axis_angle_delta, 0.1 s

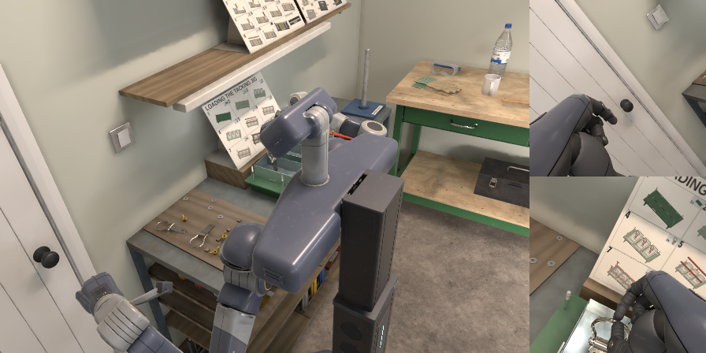R 496 -457 201, -1 22 -98, 100 2 0, 0, tips 16 36 106, 19 51 108, 6 45 63, -10 43 56, -22 42 51. L 329 428 312, 46 -12 -88, -85 23 -48, 51, tips 15 -2 124, 14 -92 125, 6 -44 74, -10 -40 66, -21 -39 59. Base. Camera -347 681 1038, 50 -65 -57, -82 -57 -7

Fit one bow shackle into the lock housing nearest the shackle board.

right position: -0.1 0.0 0.0; thumb: 0.3 1.4 -0.8; index: 0.3 -1.4 -1.0; middle: 0.0 0.0 0.0; ring: 0.0 0.0 0.0; little: 0.0 0.0 0.0
left position: 0.0 0.0 0.0; rotation: -1.00 0.07 0.02 0.1; thumb: 0.0 0.0 0.0; index: 0.0 0.0 0.0; middle: 0.0 0.0 0.0; ring: 0.0 0.0 -0.1; little: 0.0 -0.1 0.0
base: 0.0 0.0 0.0
